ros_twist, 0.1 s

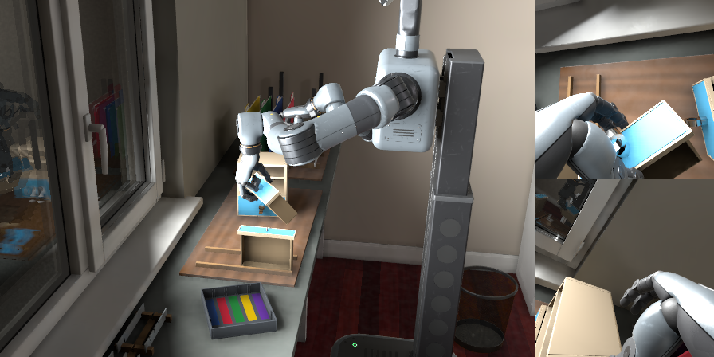R 421 -163 277, 26 -7 -96, 90 -34 27, 70, tips 17 3 123, 27 90 125, 6 90 124, -13 40 67. L 462 69 185, -52 -39 -76, -61 -45 65, 51, tips 16 -14 123, 27 -82 125, 6 -82 124, -13 -42 56. Base. Camera 99 1905 967, 17 -91 -37, -98 -18 1

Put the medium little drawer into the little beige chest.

right_twist: {linear: {x: 0.000, y: 0.000, z: 0.000}, angular: {x: 0.00, y: 0.00, z: 0.00}}
right_gripper: {position: 0.071}
right_thumb: {thumb_x: 0.000, thumb_y: 0.000, thumb_z: 0.000}
right_index: {index_x: 0.000, index_y: 0.000, index_z: 0.000}
right_middle: {middle_x: 0.000, middle_y: 0.000, middle_z: 0.000}
right_ring: {ring_x: 0.000, ring_y: 0.000, ring_z: 0.000}
left_twist: {linear: {x: 0.008, y: 0.000, z: -0.021}, angular: {x: -0.49, y: 0.46, z: 1.00}}
left_gripper: {position: 0.036}
left_thumb: {thumb_x: 0.000, thumb_y: 0.000, thumb_z: 0.000}
left_index: {index_x: 0.000, index_y: 0.000, index_z: 0.000}
left_middle: {middle_x: 0.000, middle_y: 0.000, middle_z: 0.000}
left_ring: {ring_x: 0.000, ring_y: 0.000, ring_z: 0.000}
cmd_vel: {linear: {x: 0.000, y: 0.000}, angular: {z: 0.00}}
